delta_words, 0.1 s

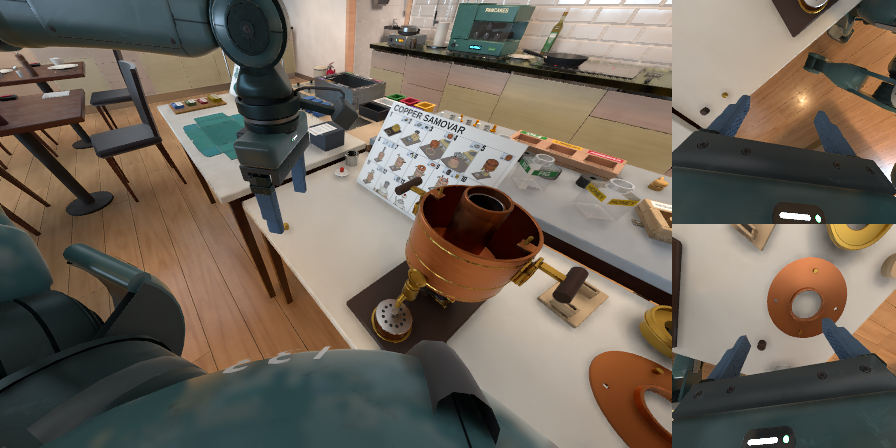R 515 330 71, -1 100 -2, 98 1 -21, 101. L -74 224 272, 0 100 -1, -23 0 -97, 90. Base. Head 22 45. Camera 506, 0 70 71, 100 0 0

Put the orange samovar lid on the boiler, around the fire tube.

R right 29 down 42 near 18 tipaway 1 cw 9 tipright 1 open 6 L right 0
